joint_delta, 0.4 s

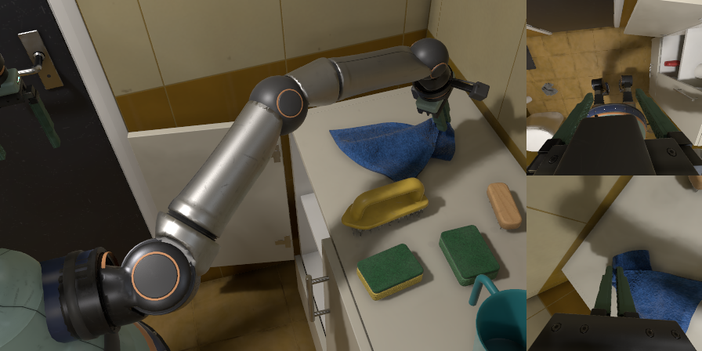R joints 121 43 115 44 48 55 60, 358 -796 901, 21 -35 -91, -62 68 -40, 7. L joints 135 4 -95 78 -46 97 -105, 346 -37 1084, 0 0 -100, 0 -100 0, 80. Torso joints 228. Camera -378 -351 1686, 67 -6 -74, -21 -97 -11

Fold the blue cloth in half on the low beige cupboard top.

R555512440475475583495499
